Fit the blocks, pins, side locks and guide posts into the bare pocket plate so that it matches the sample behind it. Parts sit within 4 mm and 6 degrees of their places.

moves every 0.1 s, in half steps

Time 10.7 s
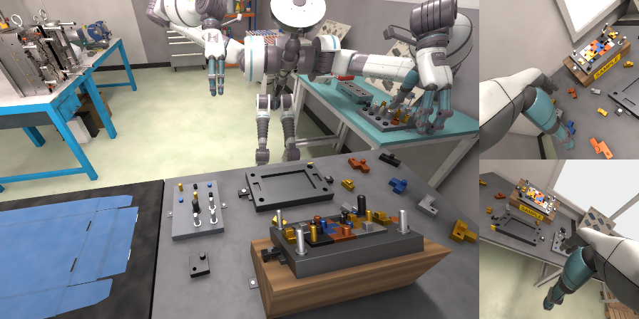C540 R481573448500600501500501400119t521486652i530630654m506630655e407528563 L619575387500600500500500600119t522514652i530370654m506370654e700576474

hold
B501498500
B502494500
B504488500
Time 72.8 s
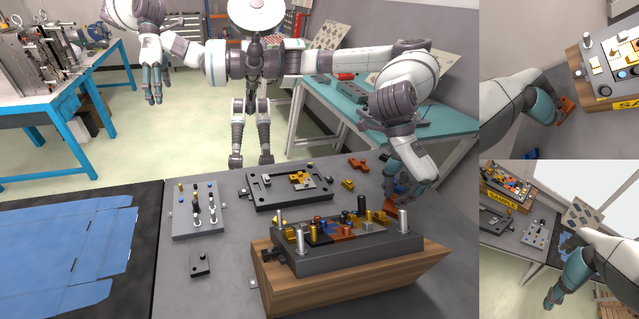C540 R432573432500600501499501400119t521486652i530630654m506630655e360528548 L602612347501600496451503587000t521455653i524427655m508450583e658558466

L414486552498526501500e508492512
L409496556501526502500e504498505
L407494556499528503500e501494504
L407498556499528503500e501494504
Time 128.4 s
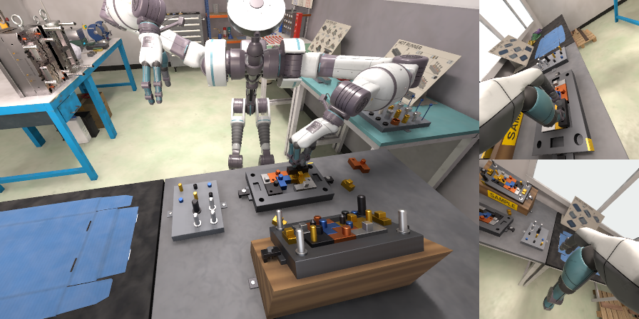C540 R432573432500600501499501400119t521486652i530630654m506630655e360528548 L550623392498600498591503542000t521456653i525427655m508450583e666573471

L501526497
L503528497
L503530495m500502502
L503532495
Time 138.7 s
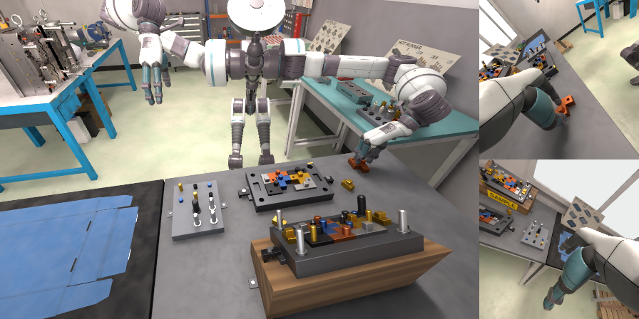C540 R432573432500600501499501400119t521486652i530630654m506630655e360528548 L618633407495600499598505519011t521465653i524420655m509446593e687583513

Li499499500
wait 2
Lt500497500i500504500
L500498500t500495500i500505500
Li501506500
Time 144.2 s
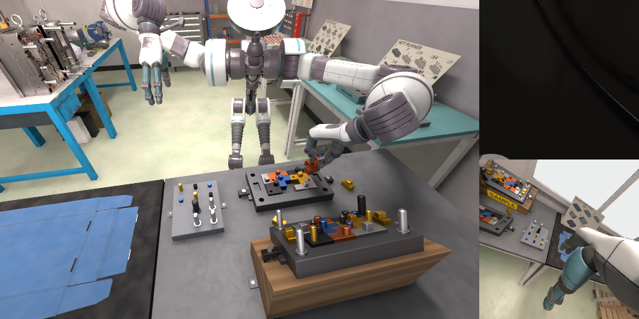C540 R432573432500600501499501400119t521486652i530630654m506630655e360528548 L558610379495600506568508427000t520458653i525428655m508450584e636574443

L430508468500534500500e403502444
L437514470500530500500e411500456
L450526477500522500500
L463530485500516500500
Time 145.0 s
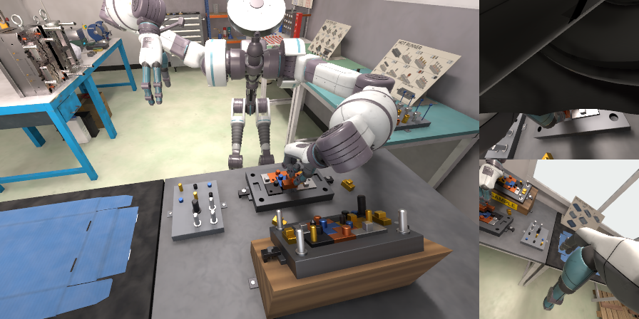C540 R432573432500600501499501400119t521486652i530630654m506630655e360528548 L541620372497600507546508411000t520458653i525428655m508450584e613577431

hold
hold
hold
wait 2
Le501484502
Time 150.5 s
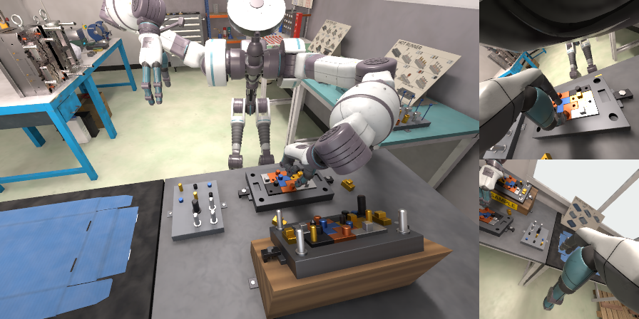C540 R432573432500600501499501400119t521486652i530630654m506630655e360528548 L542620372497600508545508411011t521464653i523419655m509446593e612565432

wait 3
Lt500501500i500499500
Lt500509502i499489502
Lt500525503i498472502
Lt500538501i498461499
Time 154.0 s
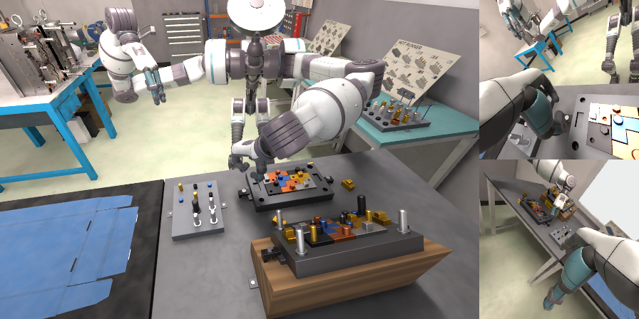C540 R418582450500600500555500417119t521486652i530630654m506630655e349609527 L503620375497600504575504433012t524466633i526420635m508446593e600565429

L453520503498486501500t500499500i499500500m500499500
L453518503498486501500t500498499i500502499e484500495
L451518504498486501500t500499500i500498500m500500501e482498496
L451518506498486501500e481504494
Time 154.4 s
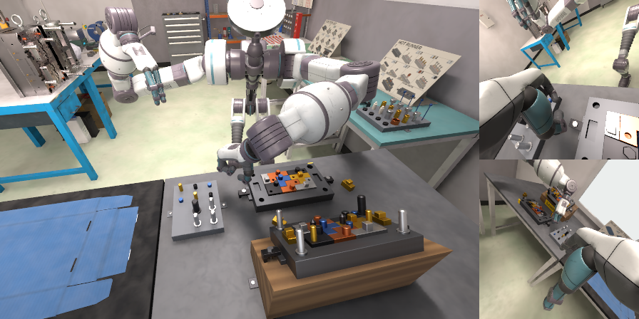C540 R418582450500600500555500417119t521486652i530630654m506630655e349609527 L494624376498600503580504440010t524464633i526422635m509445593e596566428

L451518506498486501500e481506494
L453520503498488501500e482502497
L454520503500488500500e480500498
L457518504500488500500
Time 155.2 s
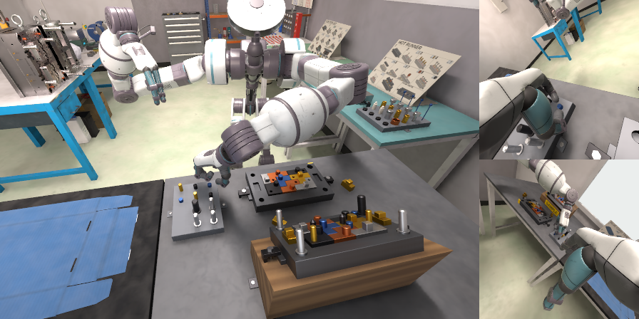C540 R418582450500600500555500417119t521486652i530630654m506630655e349609527 L475631377498600502590502456010t524464633i526420635m509446593e588567426

L482508502498494501500e495510497
L488506502e501520497
L494502500500498500500
hold
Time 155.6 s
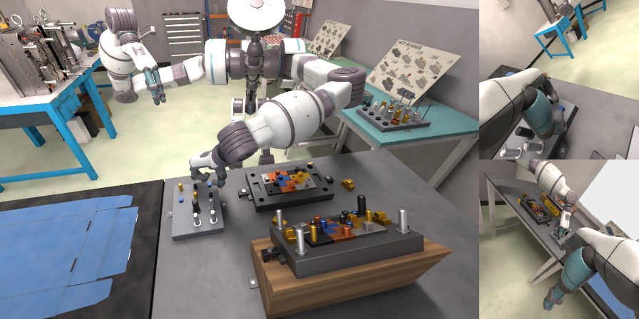C540 R418582450500600500555500417119t521486652i530630654m506630655e349609527 L472632377498600501591502458010t524464633i526420635m509446593e587570425

L498498501
hold
hold
hold
hold
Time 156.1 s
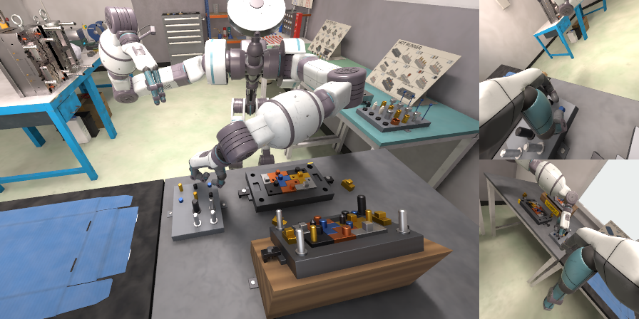C540 R418582450500600500555500417119t521486652i530630654m506630655e349609527 L472632378498600501591502459010t524464633i526420635m509446593e587570425

L499510498
L499520498
L499524498
L502522499
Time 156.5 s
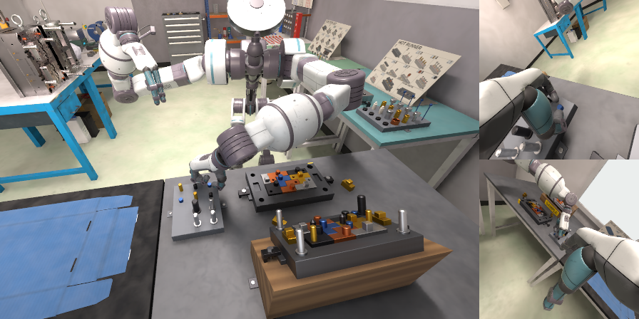C540 R418582450500600500555500417119t521486652i530630654m506630655e349609527 L472635377498600501591502459010t524464633i526420635m509446593e586572425

L500516500
L500510500
hold
L500504500i500500501
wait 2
Lt500497500i500503500
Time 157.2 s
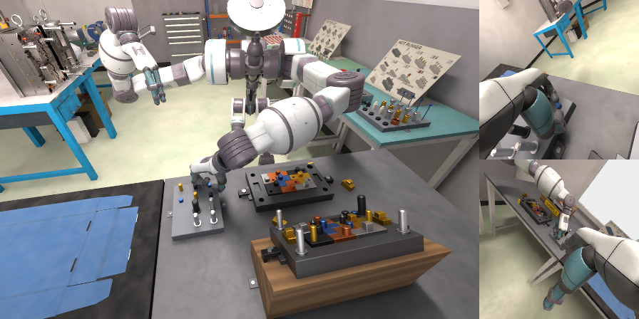C540 R418582450500600500555500417119t521486652i530630654m506630655e349609527 L472637377498600501591502459010t524464633i526421635m509446593e587574425

Lt500495500i500505500
hold
Li500499500
Lt500498500
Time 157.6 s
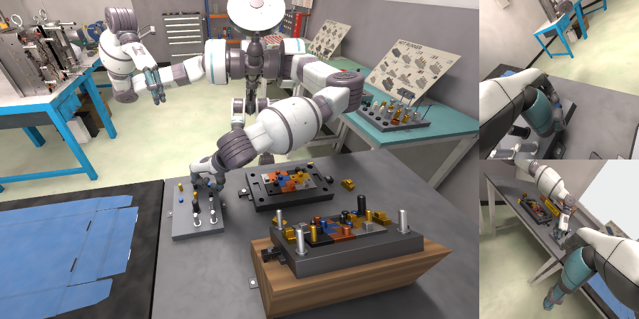C540 R418582450500600500555500417119t521486652i530630654m506630655e349609527 L472637377498600501591502459004t524459633i526423635m509446593e586574425

Lt500498500
Lt500498501
Lt500497501
hold
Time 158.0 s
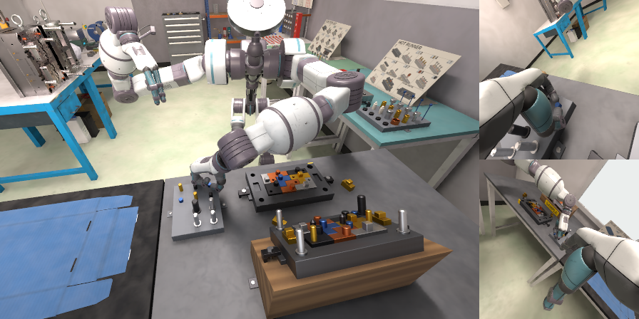C540 R418582450500600500555500417119t521486652i530630654m506630655e349609527 L472637377498600501591502459003t524457633i526421635m509446593e587574425

Lt500502500
Lt500500499i500502499m500500498
Lt501498498i501504498m500501496
hold
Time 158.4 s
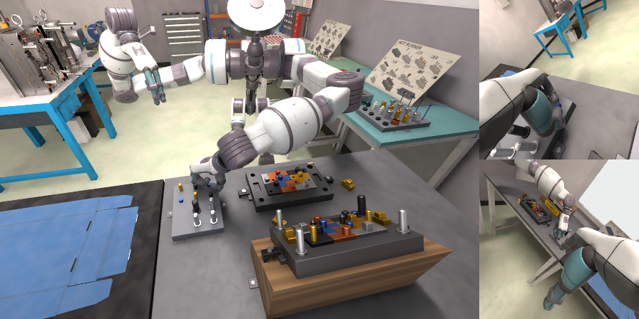C540 R418582450500600500555500417119t521486652i530630654m506630655e349609527 L472638377498600501591502459001t524456632i527423634m509446591e587574425

Li500503500m500500496
Lm500500496
Lt500498500i500502500m500500496
Lt500497500m500500496
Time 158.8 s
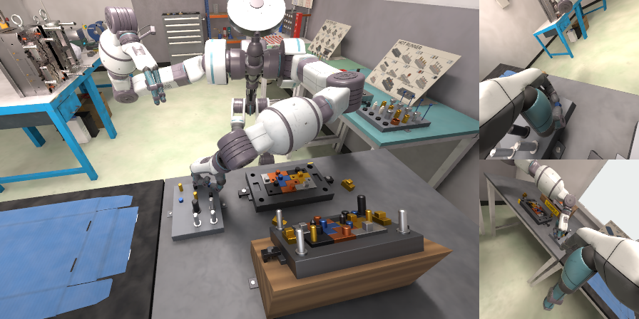C540 R418582450500600500555500417119t521486652i530630654m506630655e349609527 L472638377498600501591502459000t525455632i527425634m509446586e587574425

Lt500497499i500502499m500500496
Lm500500496
L500498500t500497499i500503499m500500496
L500496500m500499497
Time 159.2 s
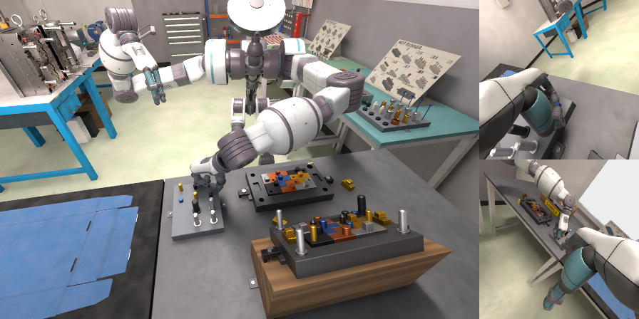C540 R418582450500600500555500417119t521486652i530630654m506630655e349609527 L472638377498600501591502459000t524455632i527425634m509446581e587574425

L500494500
L500492500m500498498
L500490500
L500492500
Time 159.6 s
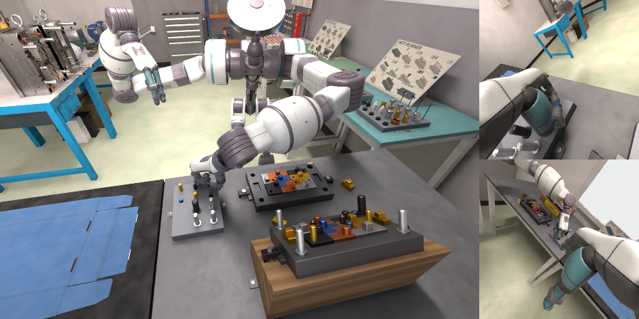C540 R418582450500600500555500417119t521486652i530630654m506630655e349609527 L472636377498600501591502459000t524455632i527425634m509444578e587573425

hold
hold
hold
Lm499501501
hold
hold
Lm500501501
hold
Lm500501501
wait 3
L500496500
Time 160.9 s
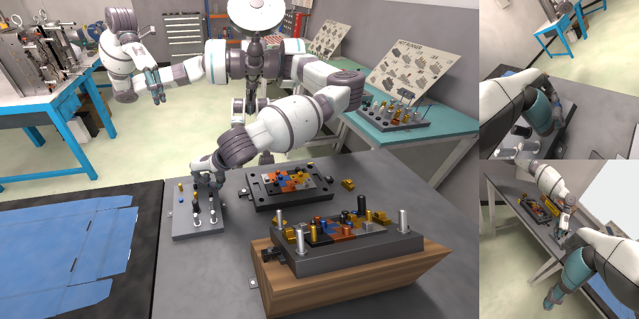C540 R418582450500600500555500417119t521486652i530630654m506630655e349609527 L472636377498600501591502459000t524455632i527425634m508446580e587573425

L500490500
L500484500e501486502
L503482501e503482503
L515476501500496500500
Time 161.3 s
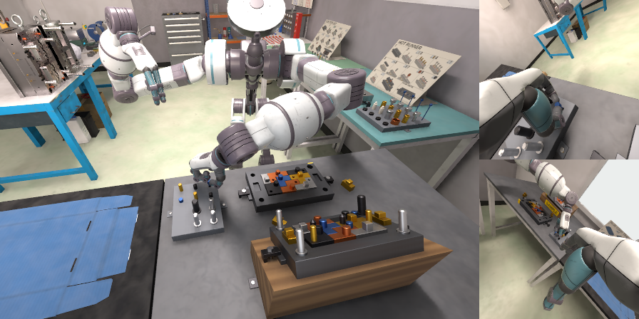C540 R418582450500600500555500417119t521486652i530630654m506630655e349609527 L472633377498600501591502459000t524455632i527425634m508446580e587571425

L532468500501490502500
L552460499501486502500
L565456499501484502500e572470520
L578458499503480501500e583466527
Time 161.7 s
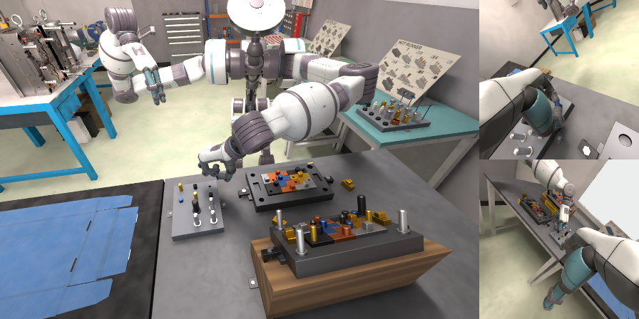C540 R418582450500600500555500417119t521486652i530630654m506630655e349610527 L482625377497600501594503467000t524455632i527425634m508446580e598566428

L589464500503476503500e596472533
L597476499503474503500e600482540
L601486500503474503500e598488541
L604494501503474503500e600496547
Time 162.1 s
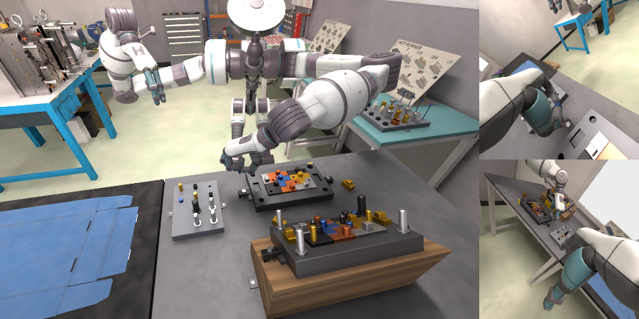C540 R418582450500600500555500417119t521486652i530630654m506630655e349610527 L501620377495600502599506485000t524455632i527425634m508446580e619561436

L603496499503472503500e597496552
L602502502503472503500e592494556
L602506502503474503500e586500556
L599512501501474502500e580504556
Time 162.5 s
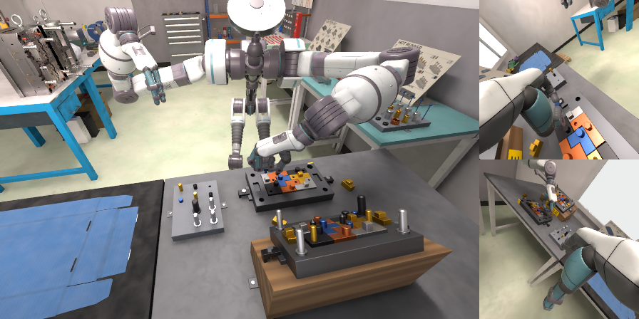C540 R418582450500600500555500417119t521486652i530630654m506630655e349610527 L523620377491600502600509505000t524455632i527425634m508446580e638560447

L597522499501474502500e576510557
L587528501501478502500e566510554
L574534501501482502500e553516544
L555532501503486501500e539514533
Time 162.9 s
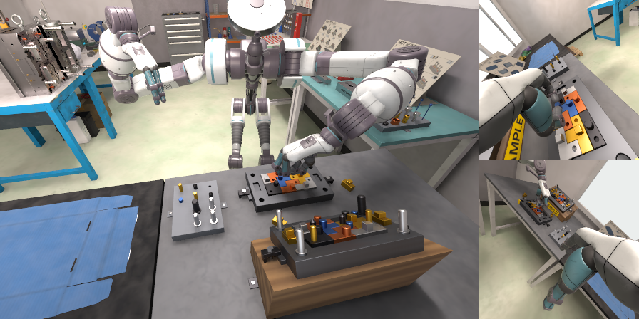C540 R418582450500600500555500417119t521486652i530630654m506630655e349610527 L541625377489599500597510522000t524455632i527425634m508446580e652563458

L537528498503490501500
L521516499500494500500
L511510501
hold
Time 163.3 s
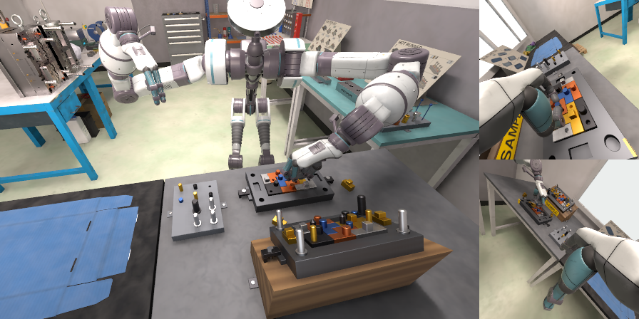C540 R418582450500600500555500417119t521486652i530630654m506630655e349609527 L547629377489599501596511527000t524455632i527425634m508446580e656565461

L502500499
hold
L500500500500498500500
hold
hold
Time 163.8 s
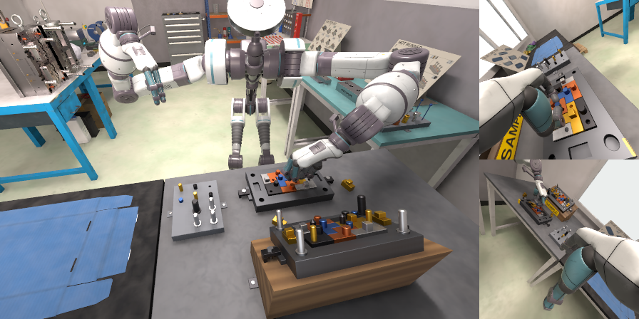C540 R418582450500600500555500417119t521486652i530630654m506630655e349609527 L547629377489599500596511527000t524455632i527425634m508446580e656565461

hold
L500504500501500496500
L500506500501500491500
hold
L500500500
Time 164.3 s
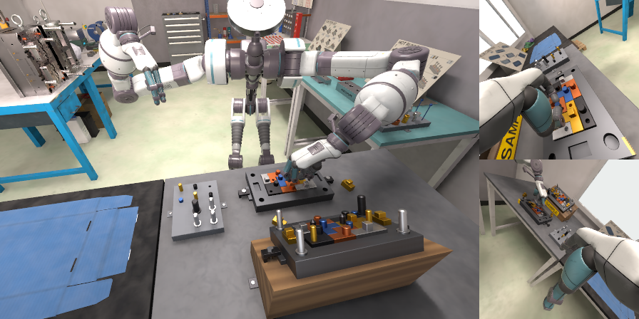C540 R418582450500600500555500417119t521486652i530630654m506630655e349609527 L547630377492600501596507528000t524455632i527425634m508446580e655563461

hold
hold
hold
hold
L500504500
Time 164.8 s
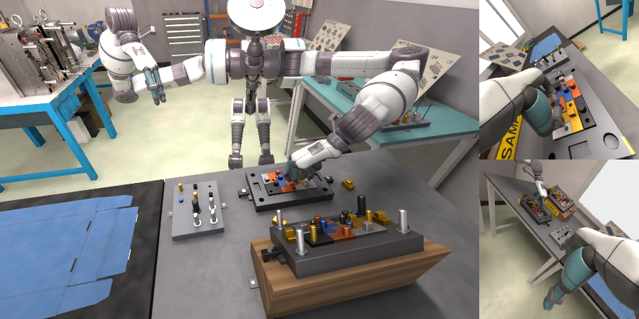C540 R418582450500600500555500417119t521486652i530630654m506630655e349609527 L547630377493600501596507528000t524455632i527425634m508446580e655564461

L500506500
L500508500500502500500
L500506500
L500506500
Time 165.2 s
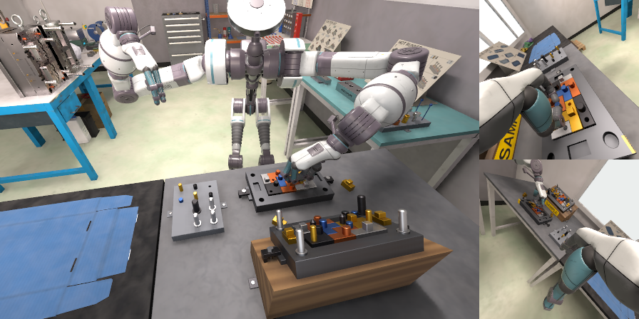C540 R418582450500600500555500417119t521486652i530630654m506630655e349609527 L547632377493600501596507527000t524455632i527425634m508446580e655564460

L500506500
L500506500
L500506500
hold
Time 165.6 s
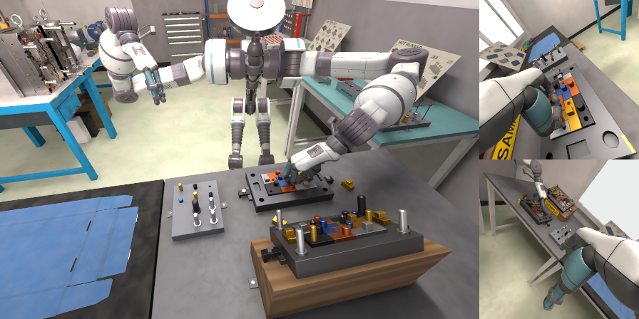C540 R418582450500600500555500417119t521486652i530630654m506630655e349609527 L547633377493600501596507527000t524455632i527425634m508446580e655565460

hold
hold
hold
hold
Lt500499499i500501499
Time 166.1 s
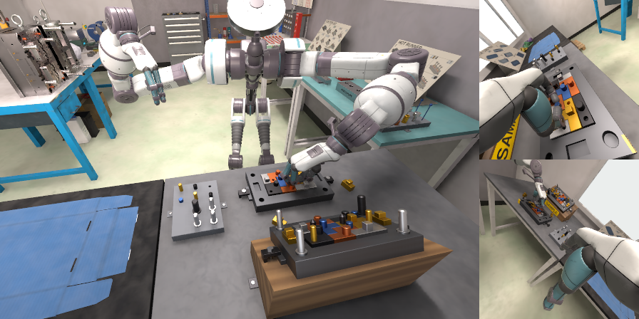C540 R418582450500600500555500417119t521486652i530630654m506630655e349609527 L547633377493600501596507527000t524455632i527425634m508446580e655565460

Lt500500499i500501500
Lt500501500i500499500
hold
Lt500501500i500498500
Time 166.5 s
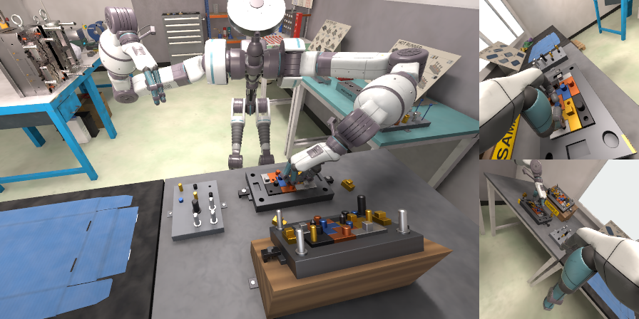C540 R418582450500600500555500417119t521486652i530630654m506630655e349609527 L547633377493600501596507527001t524456632i527423634m508446580e655565460

Lt500502500
Lt500504500i499497500
Lt500505500m500500503
Lt500505501m501500507
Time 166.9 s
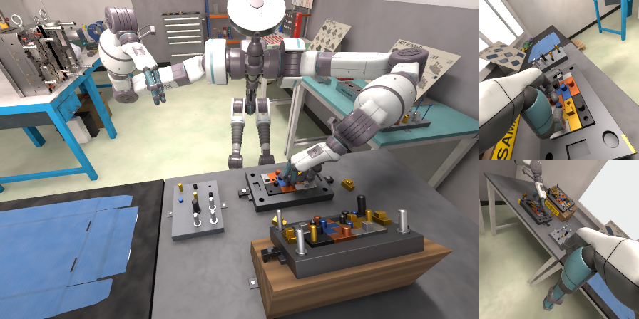C540 R418582450500600500555500417119t521486652i530630654m506630655e349609527 L547633377493600501596507527007t524460632i526420634m508446582e655565460

Li500500501m501500508
L500498500m501500508
L500492500m500499506
L500484500e498490501
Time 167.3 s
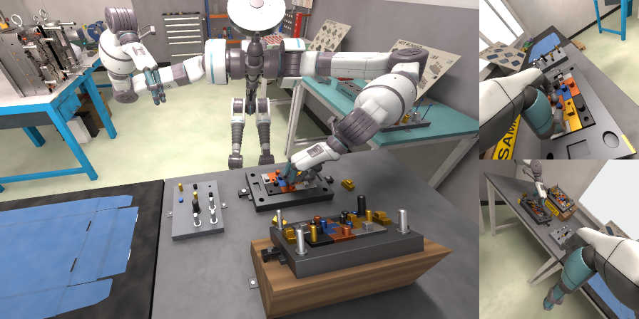C540 R418582450500600500555500417119t521486652i530630654m506630655e349609527 L547632377493600501596507527009t524463633i526421635m509446591e655565460

L500480500e499486503
L489474499500498500500m500500501e493480498
L472470497500496500500
L451462491500492500500
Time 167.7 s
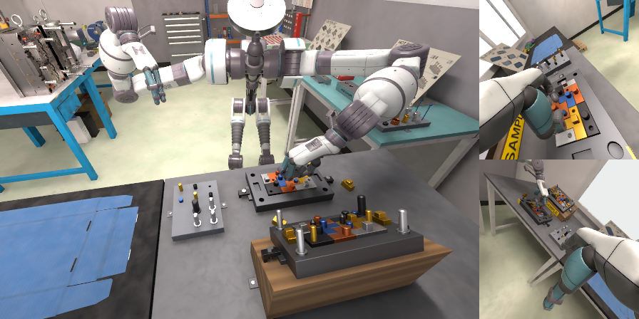C540 R418582450500600500555500417119t521486652i530630654m506630655e349609527 L545627377492600501596507528010t524463633i526421635m509446593e654561460

L433464489499490498500
L417466486499486498500e447454467
L404474484499484498500e432446461
L398484484499484498500e426446462
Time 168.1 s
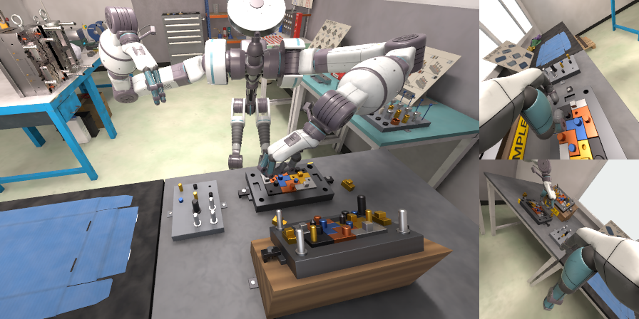C540 R418582450500600500555500417119t521486652i530630654m506630655e349609527 L526619374494600500592506538009t524463633i526421635m509446593e643552453

L391492484499484498500e415448459
L391496482497482499500e409450461
L390500480497482499500e401450463
L390500480497482499500e401468462
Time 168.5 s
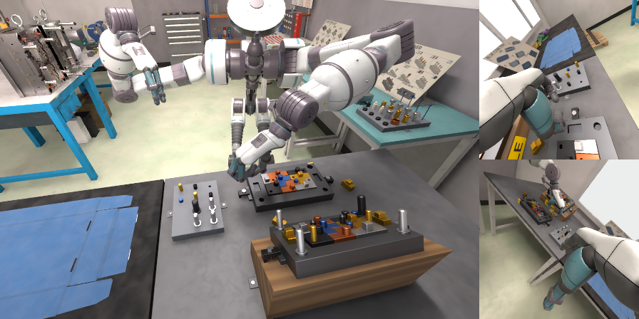C540 R418582450500600500555500417119t521486652i530630654m506630655e349609527 L503619370495600499587504549009t524463633i526421635m509446593e623542444

L389500482499482498500e401480463
L389502482497482499500e398474471
L388500481497484499500e396484472
L391502482497484499500e398496473
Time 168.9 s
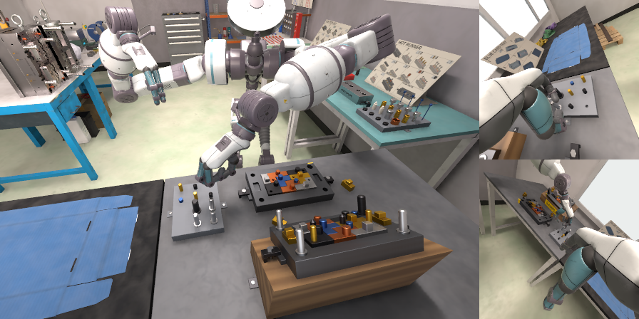C540 R418582450500600500555500417119t521486652i530630654m506630655e349609527 L480619366497600499580503560009t524463633i526421635m509446593e602538437

L392506481497482499500e397502475
L399514481497484499500e407522474
L408524484497486499500e422550469
L425538485498488501500
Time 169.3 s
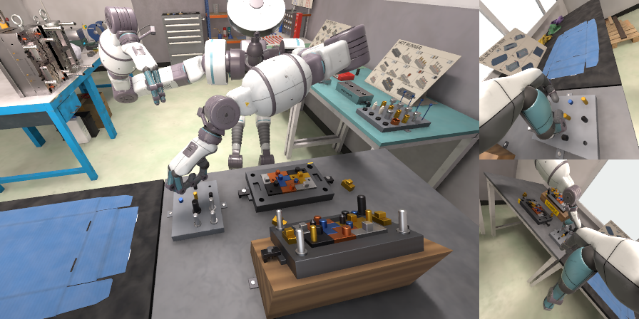C540 R418582450500600500555500417119t521486652i530630654m506630655e349609527 L459622363498600498573502568009t524463633i526421635m509446593e582543431

L443544487498490501500
L464544493498494501500
L480538498498496501500
L493528498
